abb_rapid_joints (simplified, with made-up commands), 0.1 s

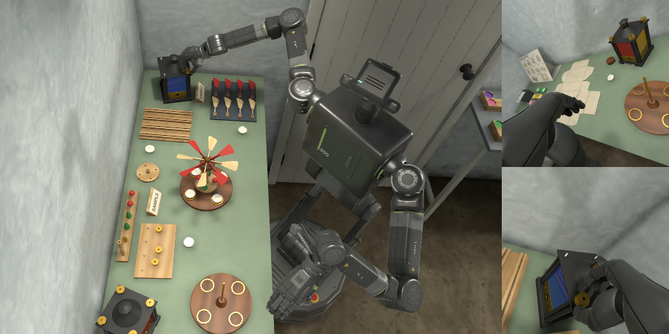R joints 78 132 -104 97 56 -33 57, 71 -777 178, 4 -10 -99, 37 -92 11, 19, tips 15 30 124, 24 65 126, 6 64 125, -10 40 66, -22 39 59. L joints 56 40 -37 116 44 -102 46, 482 203 288, 0 0 -100, -100 0 0, 96, tips 15 12 123, 21 -106 124, 4 -106 125, -13 -107 122, -28 -104 102. Torso joints 362. Base. Camera 939 374 1521, -45 -37 -81, -74 67 10
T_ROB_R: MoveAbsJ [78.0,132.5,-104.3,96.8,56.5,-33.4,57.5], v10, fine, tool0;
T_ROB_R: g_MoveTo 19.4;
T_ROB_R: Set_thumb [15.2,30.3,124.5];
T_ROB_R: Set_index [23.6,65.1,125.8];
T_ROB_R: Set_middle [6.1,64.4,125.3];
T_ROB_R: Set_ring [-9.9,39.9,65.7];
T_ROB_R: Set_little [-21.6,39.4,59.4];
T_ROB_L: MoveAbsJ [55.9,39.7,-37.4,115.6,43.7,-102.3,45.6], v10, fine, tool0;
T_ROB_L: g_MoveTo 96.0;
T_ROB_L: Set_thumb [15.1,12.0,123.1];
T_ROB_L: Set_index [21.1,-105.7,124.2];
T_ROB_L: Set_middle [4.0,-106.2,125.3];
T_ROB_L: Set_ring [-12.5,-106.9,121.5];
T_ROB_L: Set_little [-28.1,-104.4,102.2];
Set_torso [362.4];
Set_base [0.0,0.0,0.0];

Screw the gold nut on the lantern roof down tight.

T_ROB_R: MoveAbsJ [81.4,131.8,-104.0,98.9,48.7,-43.1,69.5], v150, fine, tool0;
T_ROB_R: g_MoveTo 1.1;
T_ROB_R: Set_thumb [18.2,55.3,114.5];
T_ROB_R: Set_index [21.6,51.1,120.8];
T_ROB_R: Set_middle [6.1,53.4,120.3];
T_ROB_R: Set_ring [-9.9,39.7,62.8];
T_ROB_R: Set_little [-20.6,39.4,56.4];
T_ROB_L: MoveAbsJ [55.8,39.7,-37.4,115.5,43.7,-102.2,45.5], v10, fine, tool0;
Set_base [0.1,0.2,0.0];
